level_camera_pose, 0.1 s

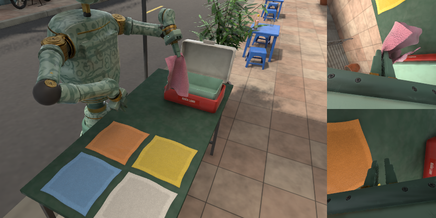R -200 707 979, 20 88 43, 37 -48 80, 15. L 86 459 1125, 30 82 -49, -42 57 70, 3. Base. Camera 854, 1 59 81, 100 -2 0
R450677495520588543537452580015 L521615531530582451458557570003 B500500500

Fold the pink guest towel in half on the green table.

L525611533537582455450558564003
